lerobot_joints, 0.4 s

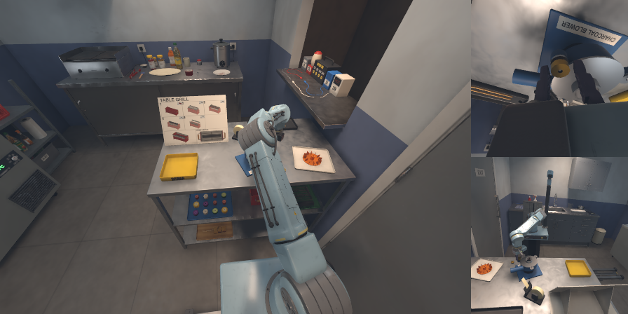R joints -15 64 -53 68 26 83 74, 700 -96 986, 1 0 -100, -72 70 -1, 34. Torso joints 592. Base. Head -6 44. Camera 21 177 1583, 71 -7 -70, -10 -100 0
{"j1.pos": -15.1, "j2.pos": 63.9, "j3.pos": -53.1, "j4.pos": 67.7, "j5.pos": 25.7, "j6.pos": 83.4, "j7.pos": 73.7, "grip.pos": 47, "t1.pos": 592.2, "forward.pos": 0.0, "left.pos": 0.0, "turn_left.pos": 0.0, "pan.pos": -5.6, "tilt.pos": 44.2}

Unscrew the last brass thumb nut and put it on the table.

{"j1.pos": -20.0, "j2.pos": 69.1, "j3.pos": -67.3, "j4.pos": 71.8, "j5.pos": 35.6, "j6.pos": 91.2, "j7.pos": 116.2, "grip.pos": 47, "t1.pos": 592.1, "forward.pos": 0.0, "left.pos": 0.0, "turn_left.pos": 0.0, "pan.pos": -5.6, "tilt.pos": 44.2}
